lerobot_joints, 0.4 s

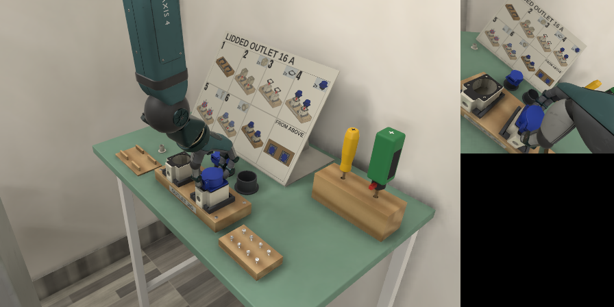R joints 71 61 115 -33 9, 243 -458 96, 9 2 -100, 22 -98 0, 48, tips 15 14 125, 24 77 125, 7 77 126. Torso joints 838. Base. Camera -411 -177 608, 75 -38 -54, -44 -90 1
{"j1.pos": 70.5, "j2.pos": 61.0, "j3.pos": 115.0, "j4.pos": -33.3, "j5.pos": 8.6, "grip.pos": 50, "thumb_x.pos": 15.5, "thumb_y.pos": 14.1, "thumb_z.pos": 124.5, "index_x.pos": 24.0, "index_y.pos": 76.6, "index_z.pos": 125.2, "middle_x.pos": 6.6, "middle_y.pos": 76.9, "middle_z.pos": 125.6, "t1.pos": 838.1, "forward.pos": 0.0, "left.pos": 0.0, "turn_left.pos": 0.0}

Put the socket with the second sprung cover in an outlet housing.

{"j1.pos": 70.5, "j2.pos": 61.0, "j3.pos": 115.1, "j4.pos": -33.3, "j5.pos": 8.6, "grip.pos": 55, "thumb_x.pos": 15.8, "thumb_y.pos": 10.8, "thumb_z.pos": 124.5, "index_x.pos": 23.8, "index_y.pos": 80.2, "index_z.pos": 125.5, "middle_x.pos": 6.6, "middle_y.pos": 80.1, "middle_z.pos": 125.7, "t1.pos": 838.2, "forward.pos": -0.1, "left.pos": 0.0, "turn_left.pos": 0.0}
